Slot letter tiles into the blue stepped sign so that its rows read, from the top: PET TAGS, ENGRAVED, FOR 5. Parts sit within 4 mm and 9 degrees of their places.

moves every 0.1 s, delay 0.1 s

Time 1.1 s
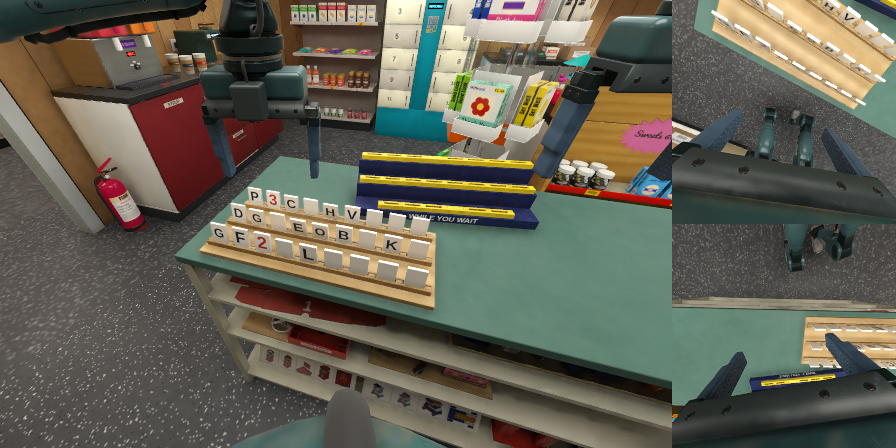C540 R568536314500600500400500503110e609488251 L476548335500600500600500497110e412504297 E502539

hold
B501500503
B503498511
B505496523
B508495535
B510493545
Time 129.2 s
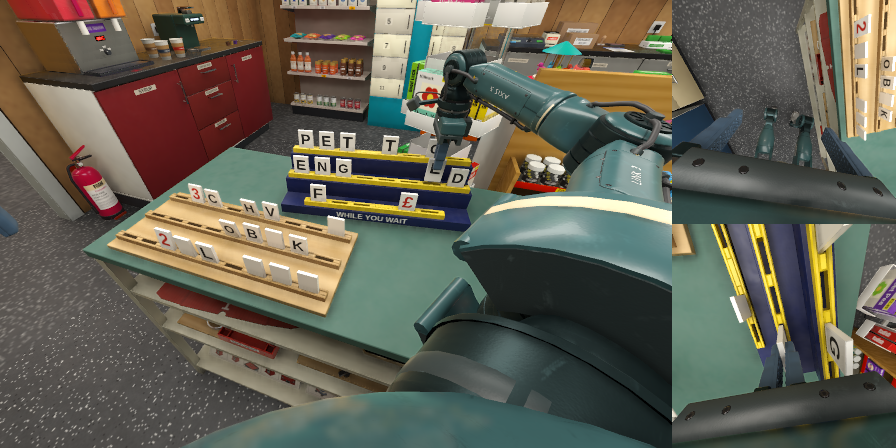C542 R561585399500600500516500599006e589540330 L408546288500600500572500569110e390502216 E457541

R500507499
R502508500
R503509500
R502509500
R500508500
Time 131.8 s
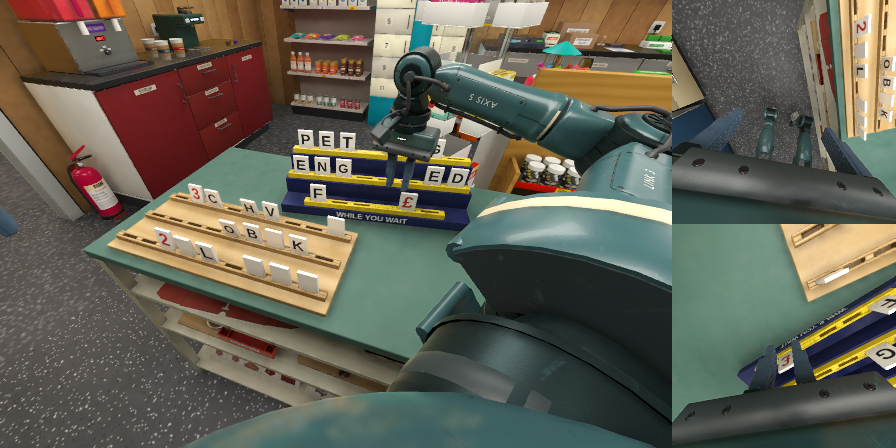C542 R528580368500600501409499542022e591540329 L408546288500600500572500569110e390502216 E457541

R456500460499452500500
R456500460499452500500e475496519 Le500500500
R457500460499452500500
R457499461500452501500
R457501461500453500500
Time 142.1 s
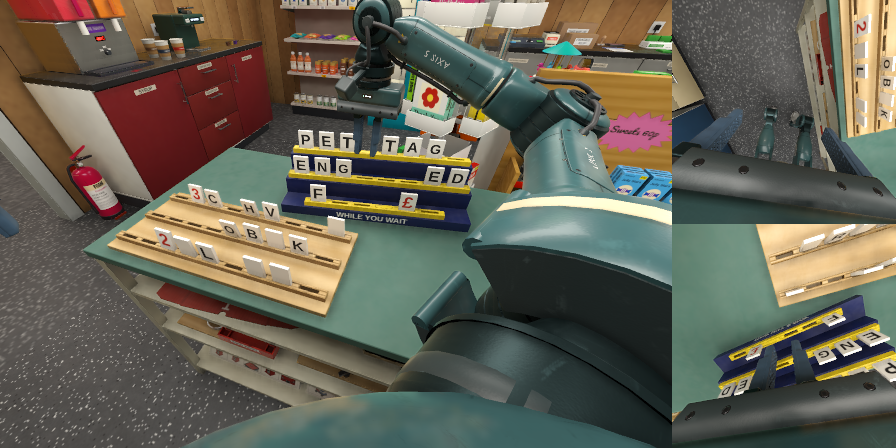C542 R511564375499600502404498527022e574536341 L408546288500600500572500569110e390502216 E457541

R455501452499452499500
R454503452499451499500
R455510453500452500500
R456520454500453500500
R460532457500456500500
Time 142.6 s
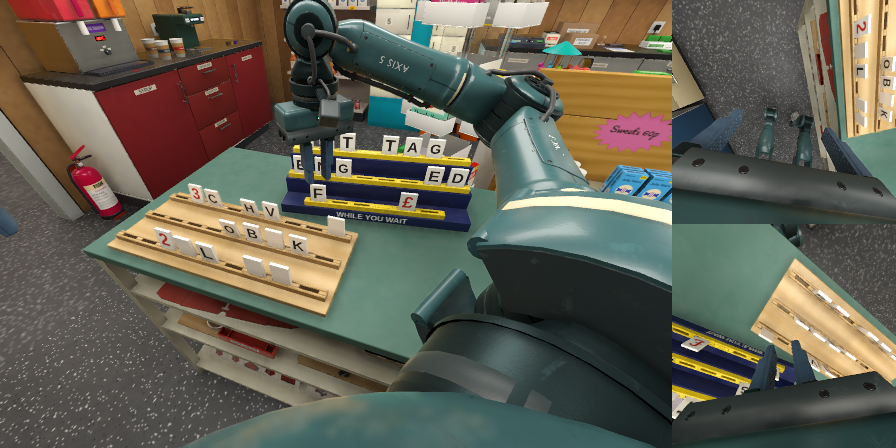C542 R488566350499600501418499443022e560534347 L408546288500600500572500569110e390502216 E457541

R465541463500462500500
R474545473499472500500
R482544481499481500500e483514503
R490538490500490500500
R496531496500496500500
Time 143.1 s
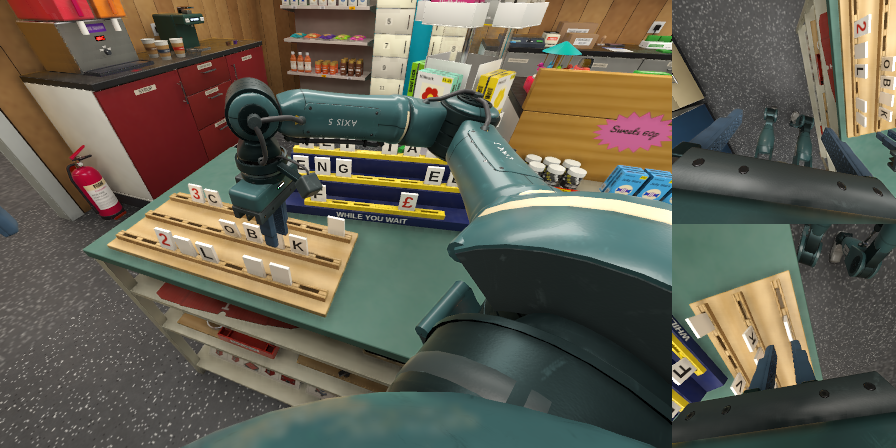C542 R472586333499600500465499406022e545541350 L408546288500600500573500569110e390502216 E457541

R499523500
R500516501500500501500
R500509501
hold
R500501500
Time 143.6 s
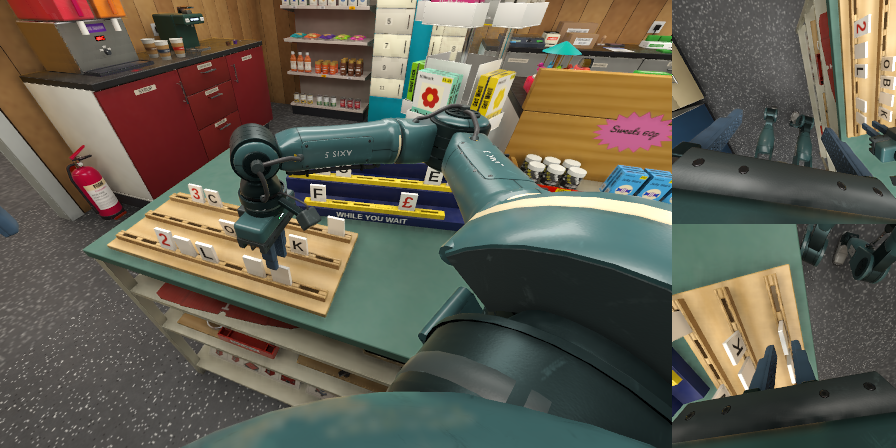C542 R471597332498600500468499405022e544545350 L408546288500600500573500569110e390502216 E457541

hold
hold
hold
hold
hold
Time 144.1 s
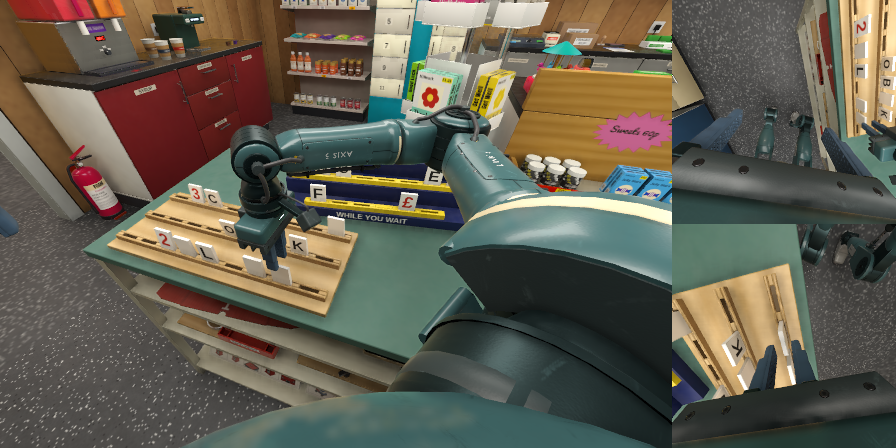C542 R471597332498600500468499405022e544545350 L408546288500600500572500569110e390502216 E457541

hold
hold
hold
hold
hold
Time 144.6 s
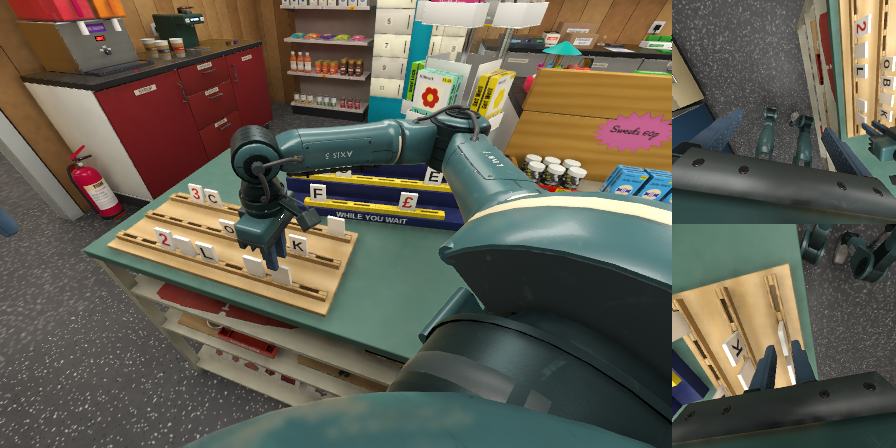C542 R471597332498600500468499405022e544545350 L408546288500600500572500569110e390502216 E457541

R501505500500500499500
R501511500
R500516500
R500516500
R500514500
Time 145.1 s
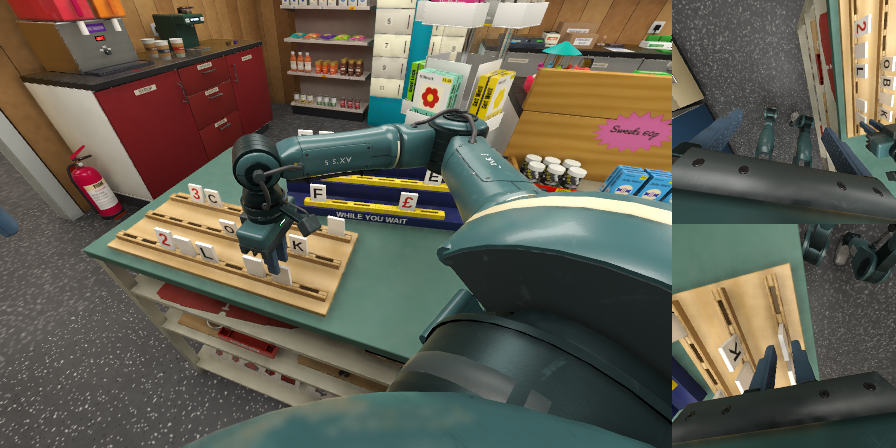C542 R471601332499600500468500405022e544547350 L408546288500600500572500569110e390502216 E457541

R500511500
R500507500
R500504500500500500478
hold
hold
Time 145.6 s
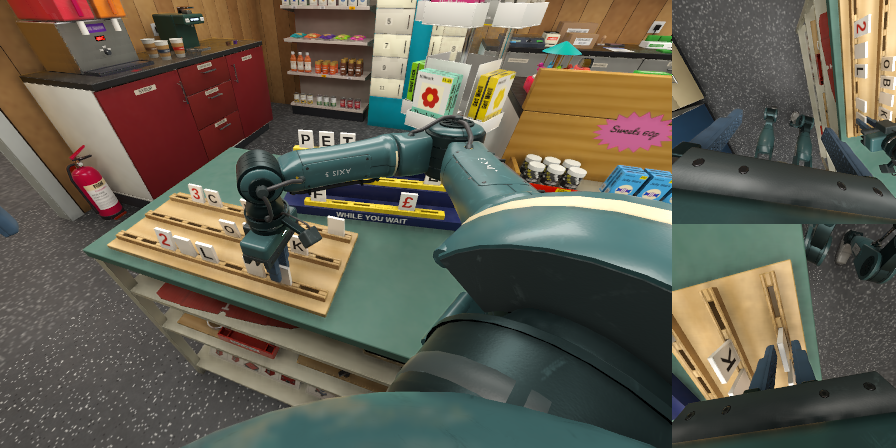C542 R471606332499600500468500405022e544549350 L408546288500600500572500569110e390502216 E457541

hold
hold
hold
R500499500
R500495500
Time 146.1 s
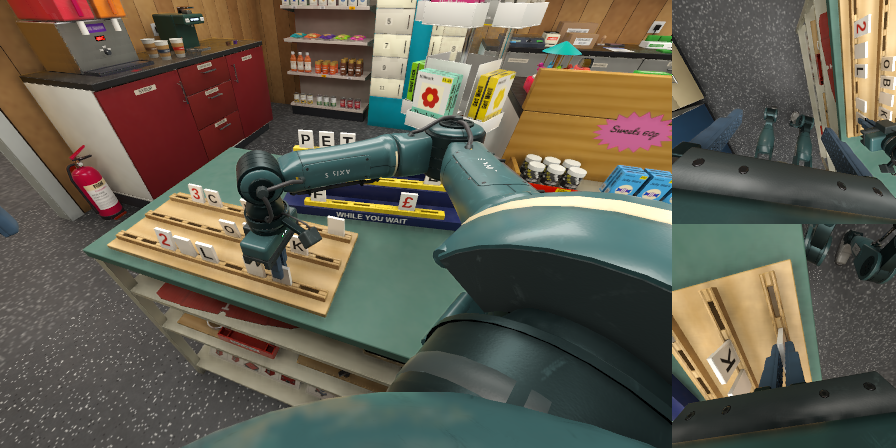C542 R471606332499600500468500405006e544549350 L408546288500600500572500569110e390502216 E457541

R500488500
R500474501
R502462503500503500500
R506459507500511500500
R511464513500520500500
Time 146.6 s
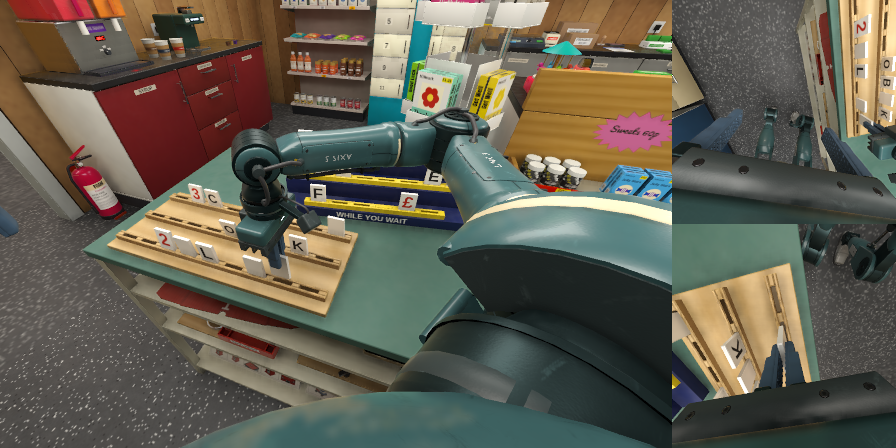C542 R471596332499600500467499406006e545545350 L408546288500600500572500569110e390502216 E457541

R516475522500531500500
R521487528500540500500e523492496
R524496532500546500500e526495495
R525499533500548500500e526498493
R525501533500548500500e523500492
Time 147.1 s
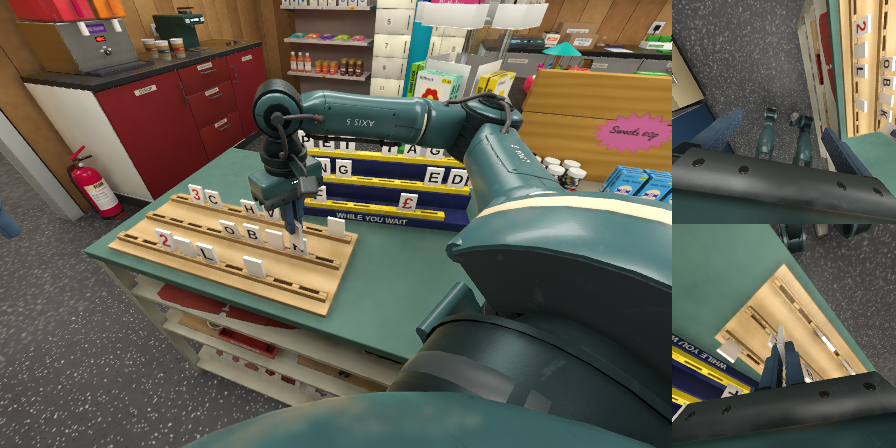C542 R480586344499600500421499439006e554541349 L408547288500600500573500569110e390502216 E457541

R525500533500548500500
R525500532500548500500
R525500533500548500500
R525500533500548500500
R525500533500548500500
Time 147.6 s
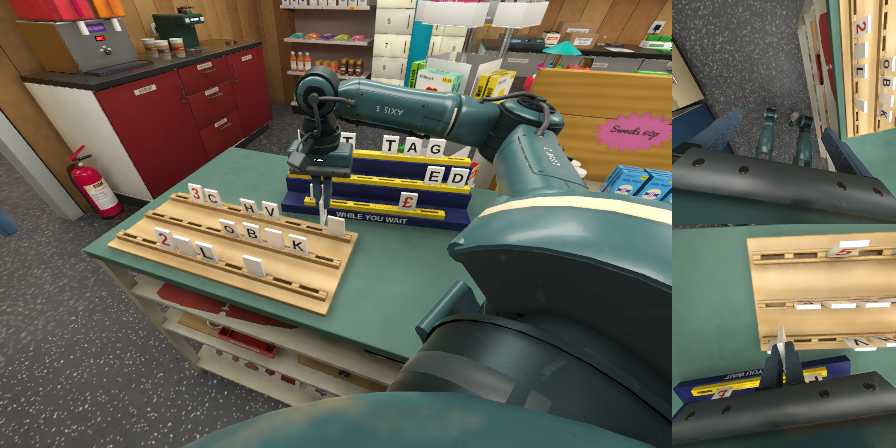C542 R493585361500600500402500521006e566541345 L408546288500600500572500569110e390502216 E457541

R525500532500548500500
R525500532500548500500
R525500533500548500500
R525500532501547499500e505497498
R523500530501544499500
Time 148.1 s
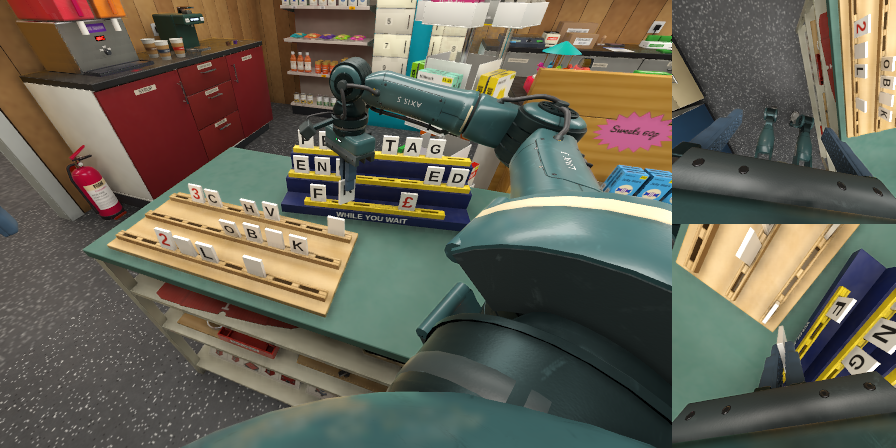C542 R506585378499600499453500588006e571541343 L408546288500600500573500569110e390502216 E457541

R520500526500539500500
R514502519500529500500
R509503513501519500500
R505511507501510500500
R502518503
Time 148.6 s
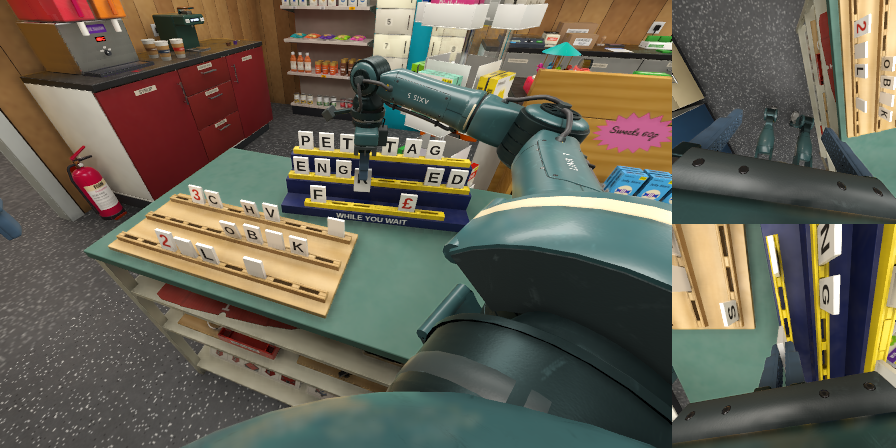C542 R515587390500600500512500599006e572541342 L408547288500600500573500569110e390502215 E457541

R500521501500501500500
R500518500
R500513499
R500506500
R500502500
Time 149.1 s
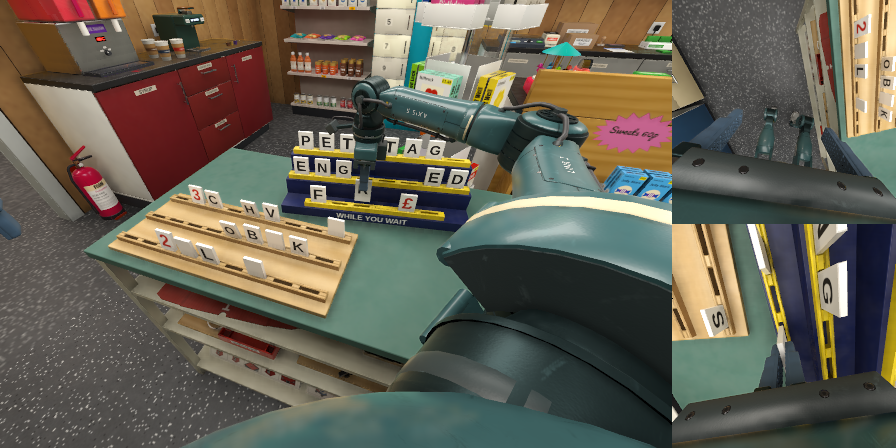C542 R515596391500600500516500599006e572543342 L408547288500600500572500569110e390502215 E457541

hold
hold
hold
R498504500
R497507501499501500500
R499509500
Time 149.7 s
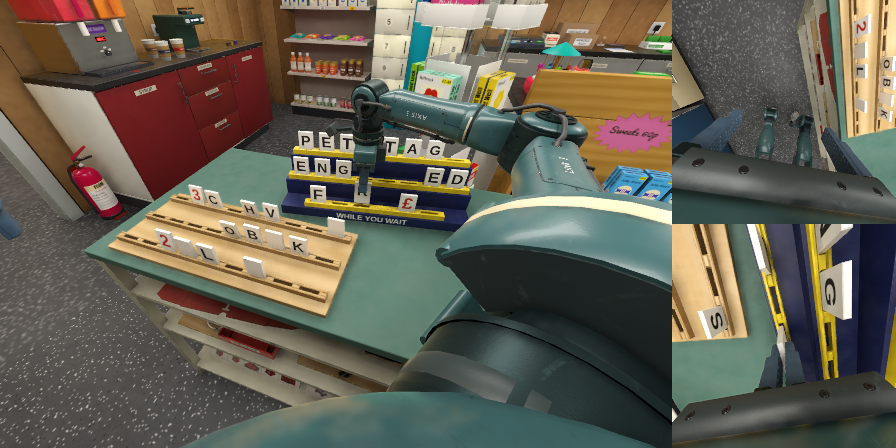C542 R515597391500600500516500599006e572544342 L408547288500600500573500569110e390502216 E457541

R501508500
R502509499
R502510500
R500509500
R499507500
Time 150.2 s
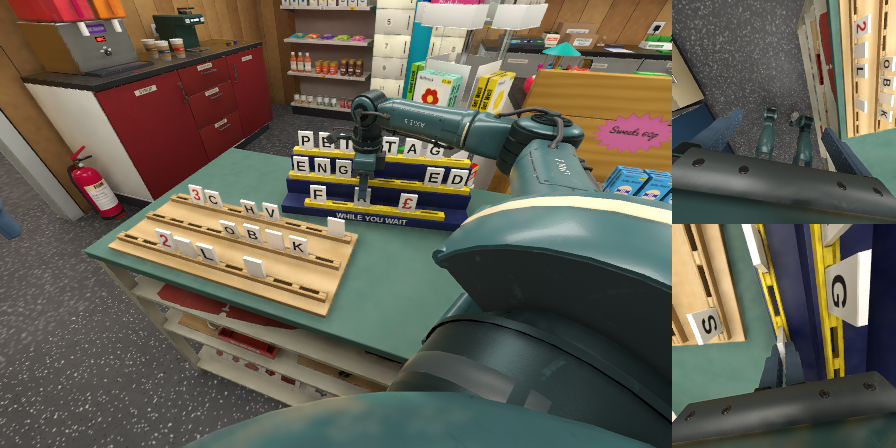C542 R515602391500600499517501599006e572545342 L408547288500600500573500569110e390502215 E457541

hold
hold
hold
R500501500500500500516
R500500500
R500494500
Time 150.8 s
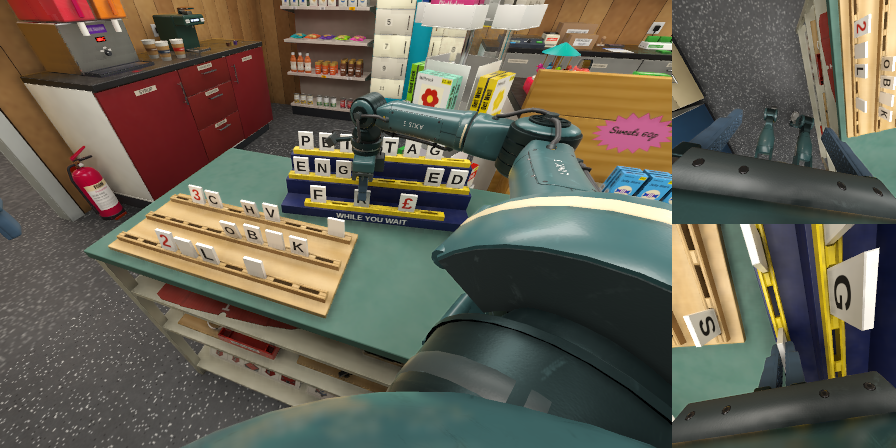C542 R515603391500600499517500599010e572545342 L408547288500600500573500569110e390502216 E457541

R500487499
R500478499
R497474498
R488479493500501500500
R478488486500502500500
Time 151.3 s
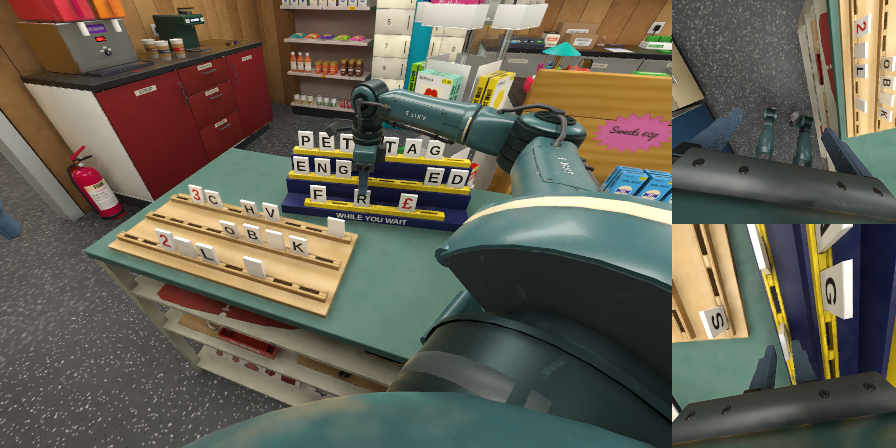C542 R515595391500600500517500599022e572544342 L408547288500600500572500569110e390502215 E457541

R464495477500503500500e486496507 Le501500500
R454498470500504500500
R447499466500504500500
R444500464500505500500
R444501464500505500500
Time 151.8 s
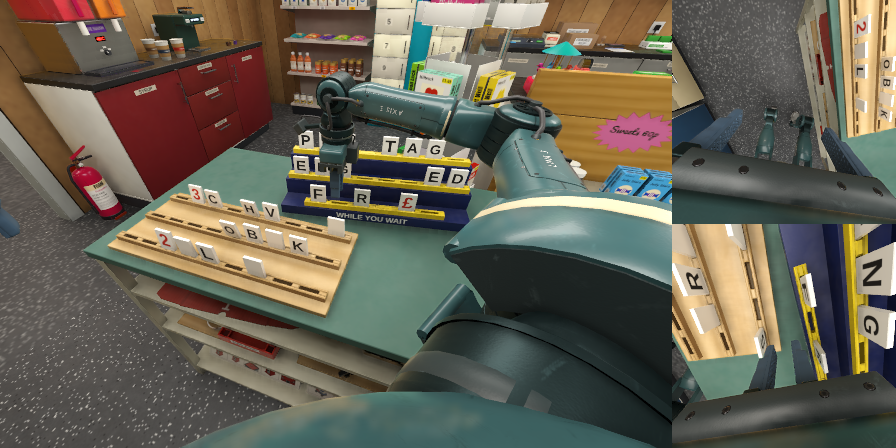C542 R496591378500600500522500597022e563542346 L408546288500600500572500569110e390502215 E457541

R445500465500505500500
R450500468500504500500e460497508
R457500473500503500500
R468500480500503501500
R479500486
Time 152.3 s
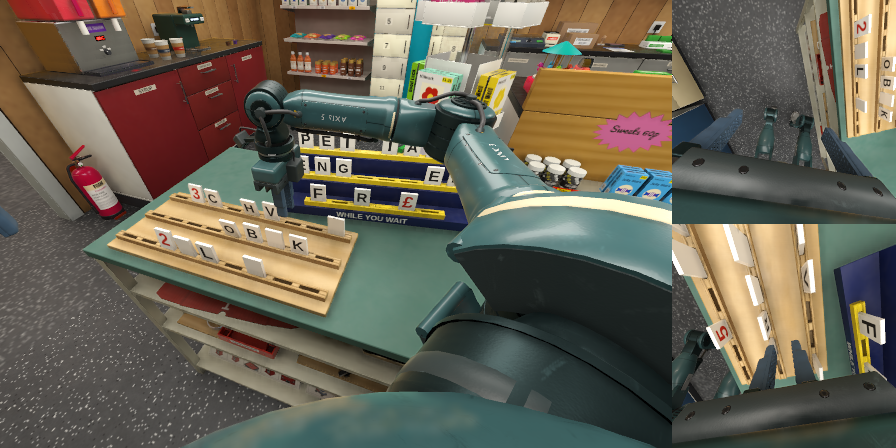C542 R469591361501600500530500595022e543541350 L408546288500600500572500569110e390501215 E457541

R490504493
R496508498
R500513501
R500515501
R500512500
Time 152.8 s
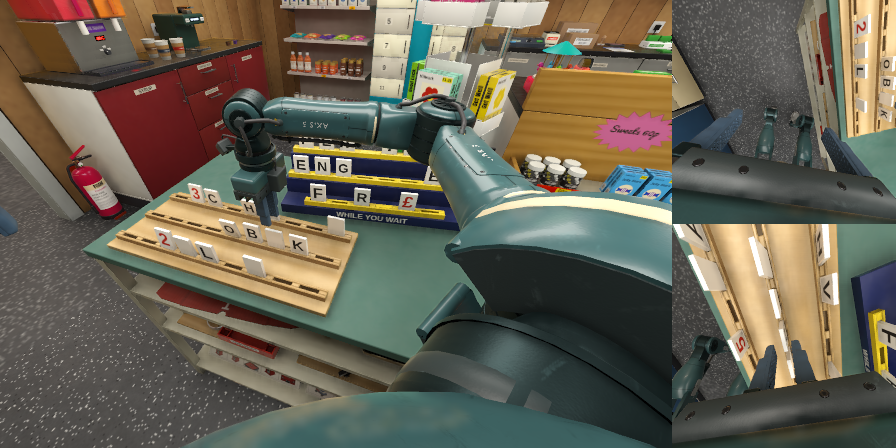C542 R463594357500600500531500595022e538543351 L408546288500600500573500569110e390501215 E457541

R500506500
hold
R500501500
hold
hold
R502505499
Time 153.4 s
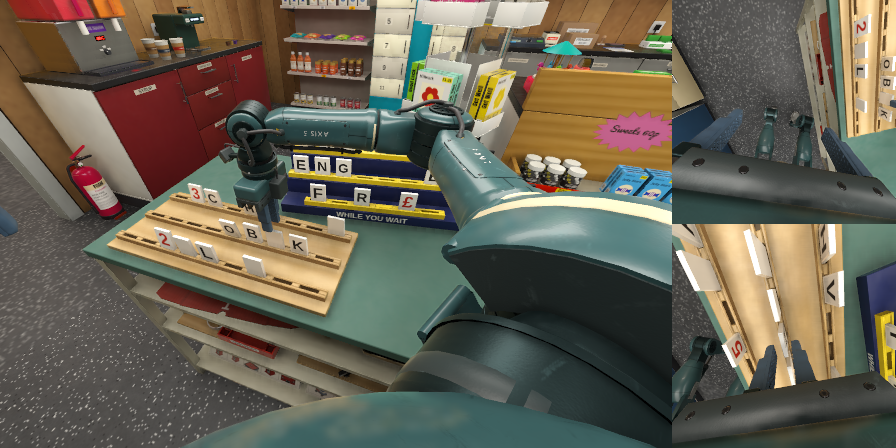C542 R463597357500600500531500595022e538544350 L408546288500600500572500569110e390501215 E457541

R503511498499500500500
R502516498
R501518499
R500516499
R500512500
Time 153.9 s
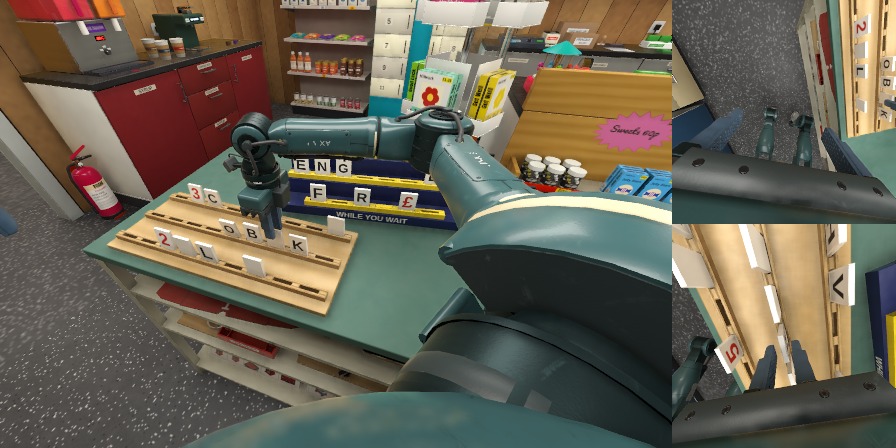C542 R464603356500600499532501595022e539546350 L408546288500600500572500569110e390501215 E457541

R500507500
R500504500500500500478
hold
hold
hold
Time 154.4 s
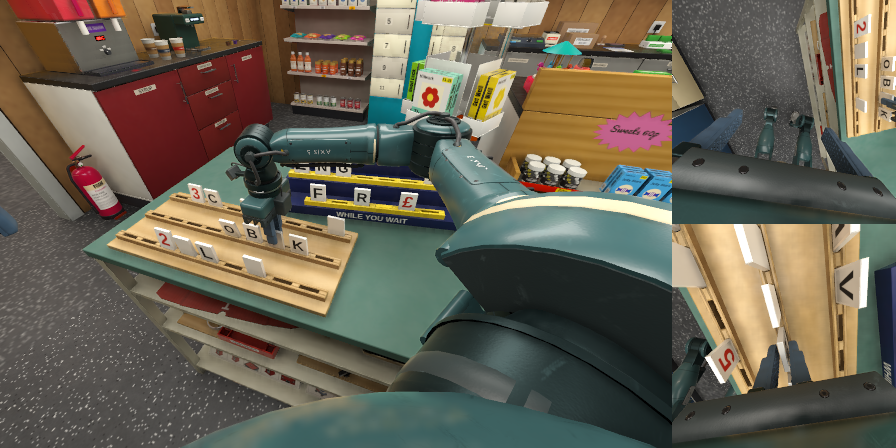C542 R464606356500600499532501595011e539548350 L408546288500600500572500569110e390501215 E457541

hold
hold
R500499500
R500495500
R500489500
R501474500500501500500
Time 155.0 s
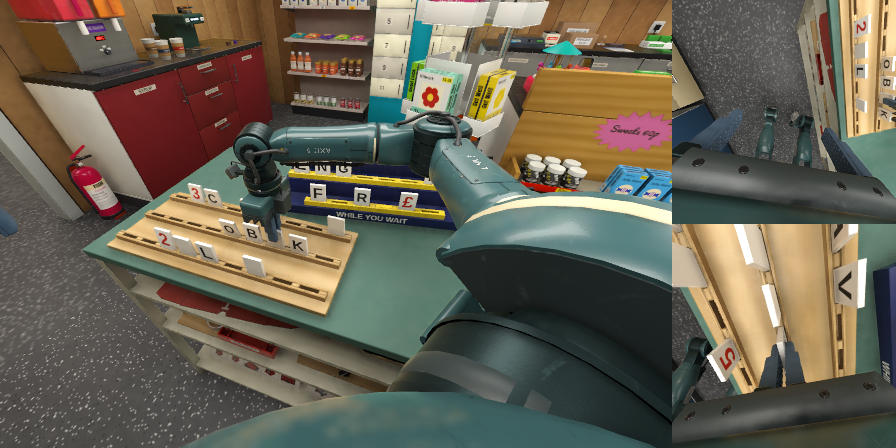C542 R464605356500600499532501595006e539548350 L408546288500600500572500569110e390501215 E457541

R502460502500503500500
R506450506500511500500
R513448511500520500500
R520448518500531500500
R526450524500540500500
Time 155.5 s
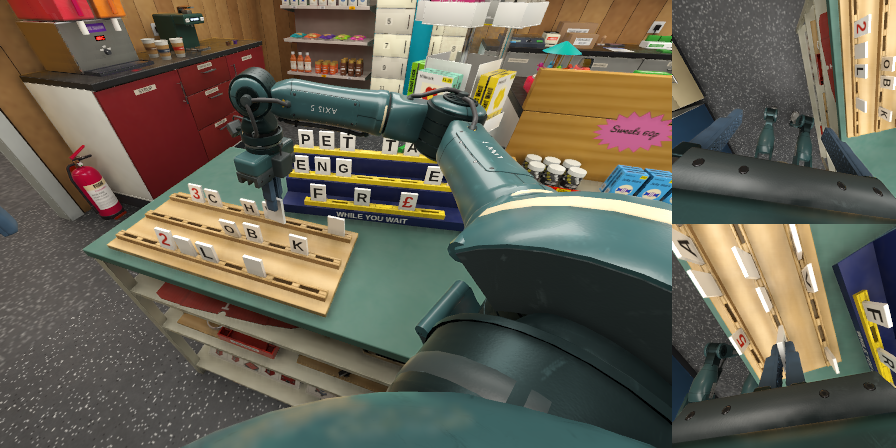C542 R468583360499600499550501586006e541540350 L408546288500600500572500569110e391501215 E457541

R529460527500546499500
R530470528500548499500e516487497
R531483528500548500500e517490497
R530493528500548500500
R531499528500549500500
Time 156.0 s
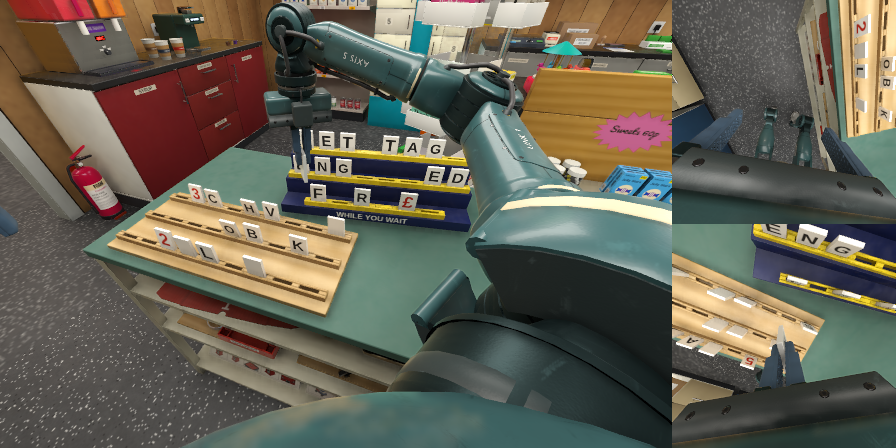C542 R483567374499600499598501522006e550533349 L408546288500600500573500569110e390501215 E457541

R530501528500549500500
R530500528500548500500
R530500529500548499500
R531500529500549499500
R530500528501548499500
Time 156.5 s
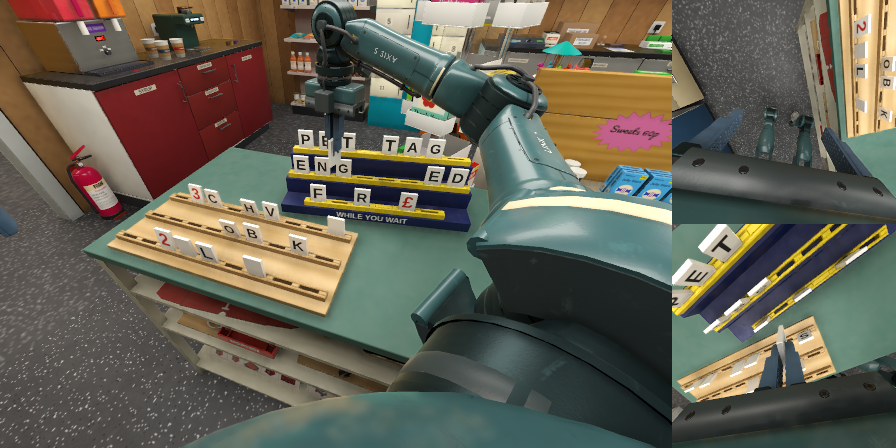C542 R498567389499600499579500439006e557534348 L408546288500600500572500569110e390501215 E457541

R530500528501548500500
R530500527500548500500
R528501525500544500500
R524502522500538500500
R518509517501529500500
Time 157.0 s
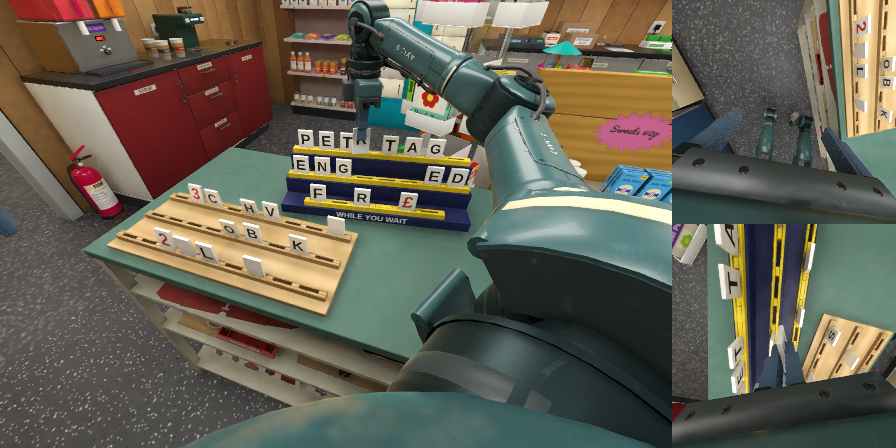C542 R514567403499600500509500400006e559534347 L408546288500600500572500569110e390501215 E457541

R512517512500520499500
R506525506500510499500
R502527503500504500500e505505499
R501525501
R500519500
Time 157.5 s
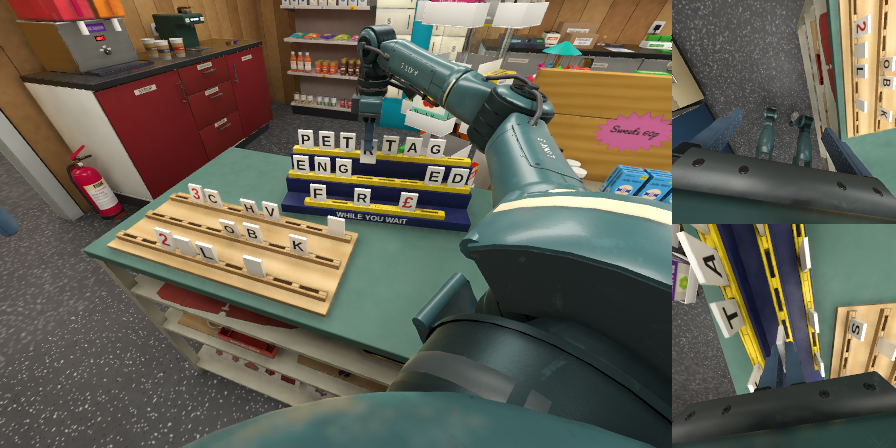C542 R518578407500600500483500401006e560537347 L408546288500600500573500569110e390502215 E457541

R499512499
R499505500
R500501500
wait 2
R499505499
R498510498
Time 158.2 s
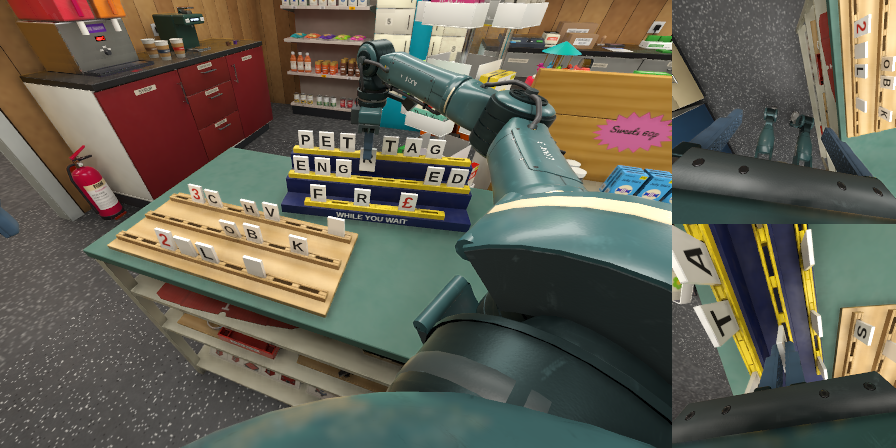C542 R518582407500600500484500401006e561538347 L408546288500600500572500569110e390502215 E457541

R498511499
R499510500
R499509500
R498509500
R498509500
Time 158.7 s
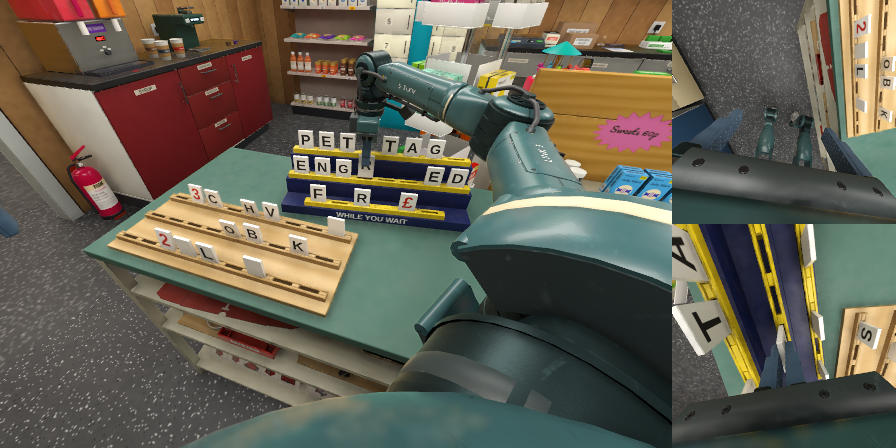C542 R517587407500600500484500401006e562540347 L408546288500600500572500569110e390502215 E457541

R498510500
R500509500
R501506500
R501503500
hold
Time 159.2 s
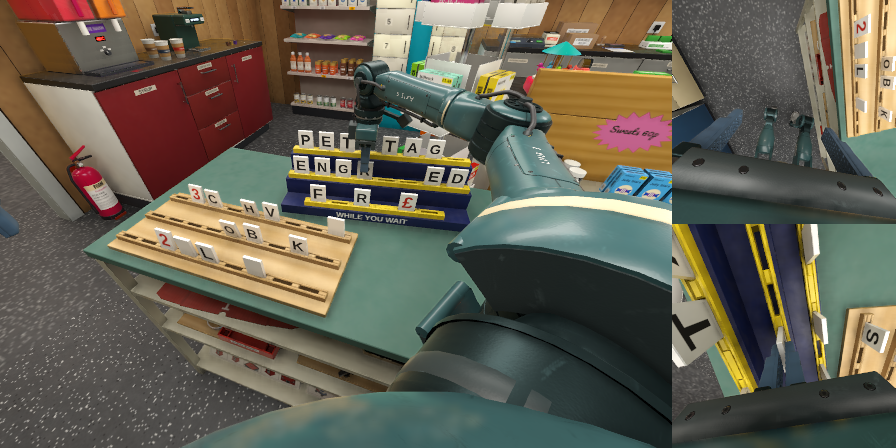C542 R517591407500600500484500401006e562541347 L408546288500600500572500569110e390502216 E457541

hold
R500502500500500500516
R500500500
R500494500
R500486499
